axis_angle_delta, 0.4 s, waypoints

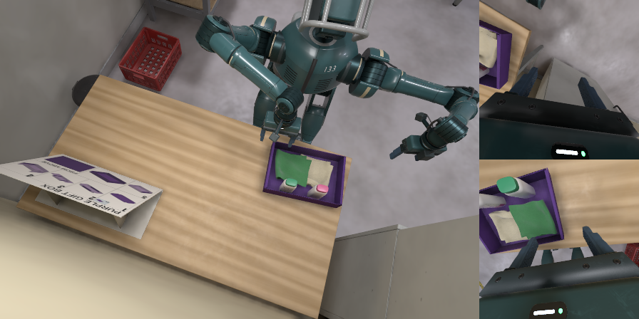R 417 -43 996, 14 3 -99, 9 -100 -1, 88. L 324 403 994, 1 0 -100, -26 96 0, 80. Base. Camera 853 -87 1883, -34 -6 -94, -31 95 5

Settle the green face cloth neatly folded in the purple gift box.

right position: 0.0 0.0 0.0; rotation: -0.93 0.36 -0.01 0.2; gripper: 9.1
left position: 0.0 0.0 -0.1; rotation: -0.86 -0.50 -0.05 0.4
base: 0.0 0.0 0.0
